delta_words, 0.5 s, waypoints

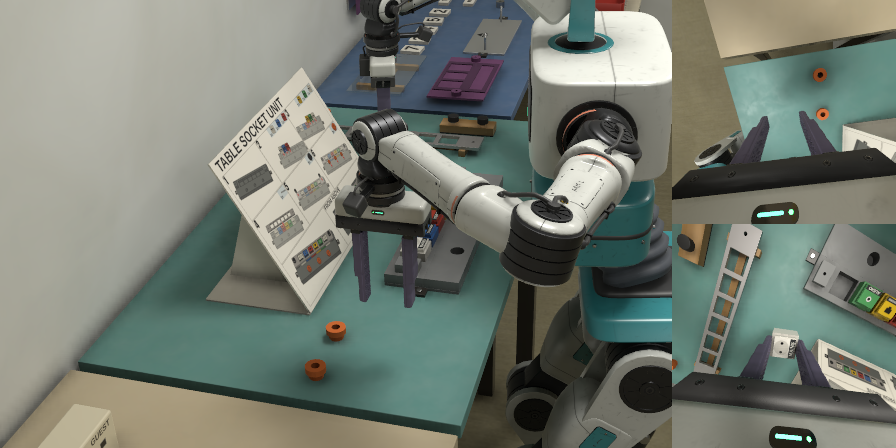R 43 860 1887, -1 100 1, -4 1 -100, 44. L 21 842 1264, 0 100 0, -95 0 32, 57. Base. Camera 965, -3 49 87, 100 7 0

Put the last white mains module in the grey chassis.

R right 75 up 9 near 75 ccw 48 close 10 L right 0 tipaway 0 B500500500
